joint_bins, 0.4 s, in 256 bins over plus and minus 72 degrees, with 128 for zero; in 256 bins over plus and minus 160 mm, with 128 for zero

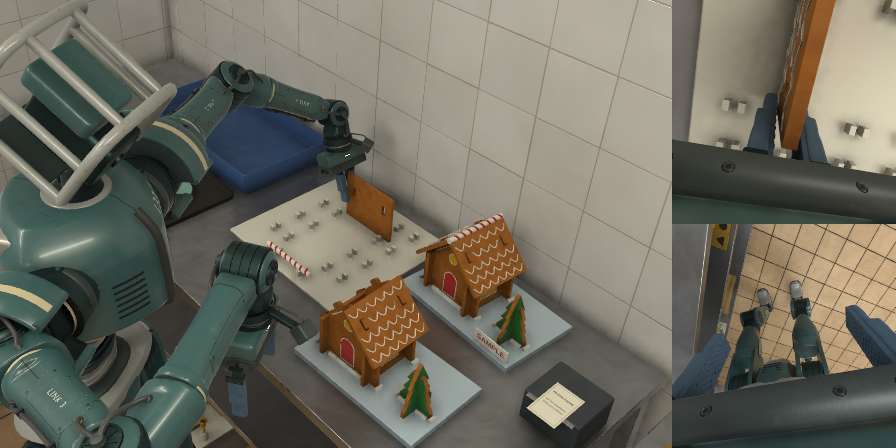R joints 104 38 -83 123 -72 97 -93, 336 -108 1170, 0 0 -100, 0 -100 0, 110. L joints 62 93 -102 54 -42 58 -91, 280 706 924, 27 -17 -95, -56 -83 -1, 14. Torso joints 495. Base. Camera 634 -852 2061, -19 77 -61, 97 26 2

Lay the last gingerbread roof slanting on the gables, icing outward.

128 128 128 128 128 128 128 255 129 129 129 129 126 129 129 14 128 128 128 128
